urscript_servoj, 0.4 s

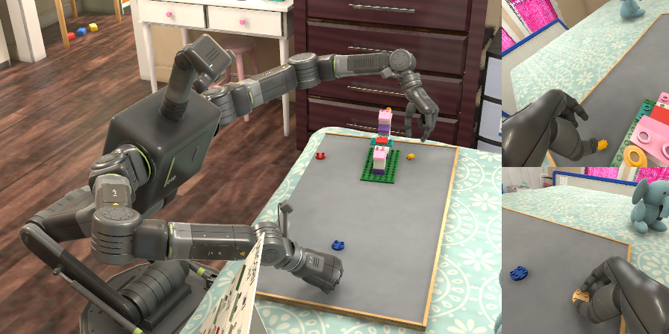R joints 129 49 -112 93 110 -32 28, 659 -138 30, -14 48 -87, 96 28 1, 6, tips 16 31 124, 16 60 125, 6 45 63, -10 42 56, -22 41 51. L joints 127 70 -94 61 119 -70 -24, 637 501 95, -4 -26 -97, -96 27 -3, 20, tips 15 -22 125, 15 -71 125, 6 -43 74, -10 -40 66, -21 -39 59. Torso joints 48. Base. Camera 1181 -1218 1000, -48 73 -49, 85 52 -5
servoj([2.2518, 0.8497, -1.9634, 1.6261, 1.9239, -0.5617, 0.4954]) # right
rq_move(238) # right
set_thumb([0.016, 0.031, 0.124]) # right
set_index([0.016, 0.060, 0.125]) # right
set_middle([0.006, 0.045, 0.063]) # right
set_ring([-0.010, 0.042, 0.056]) # right
set_little([-0.022, 0.041, 0.051]) # right
servoj([2.2241, 1.2213, -1.6373, 1.0579, 2.0753, -1.2133, -0.4133]) # left
rq_move(203) # left
set_thumb([0.015, -0.022, 0.125]) # left
set_index([0.015, -0.071, 0.125]) # left
set_middle([0.006, -0.043, 0.074]) # left
set_ring([-0.010, -0.040, 0.066]) # left
set_little([-0.021, -0.039, 0.059]) # left
set_torso([0.048])
set_base([0.000, 0.000, 0.0000])

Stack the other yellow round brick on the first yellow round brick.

servoj([2.2554, 0.8456, -1.9755, 1.6281, 1.9267, -0.5543, 0.4952]) # right
rq_move(255) # right
set_thumb([0.016, 0.044, 0.121]) # right
set_index([0.017, 0.050, 0.122]) # right
set_little([-0.021, 0.041, 0.052]) # right
servoj([2.1258, 1.2181, -1.6204, 1.0005, 2.1704, -1.2301, -0.4749]) # left
rq_move(214) # left
set_thumb([0.015, -0.026, 0.124]) # left
set_index([0.016, -0.066, 0.125]) # left
set_middle([0.005, -0.043, 0.074]) # left
set_ring([-0.010, -0.040, 0.065]) # left
set_little([-0.021, -0.038, 0.059]) # left
set_base([0.000, 0.000, -0.0004])
